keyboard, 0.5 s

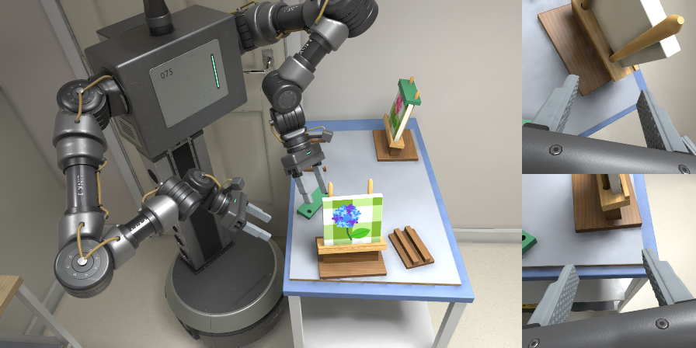R -73 761 653, 77 62 -13, 0 -21 -98, 66. L 63 707 704, 27 80 -53, -65 -25 -72, 60. Camera 894, -7 66 75, 99 11 0

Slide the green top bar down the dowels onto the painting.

L> d6 f25 w31 k2 e20 l1
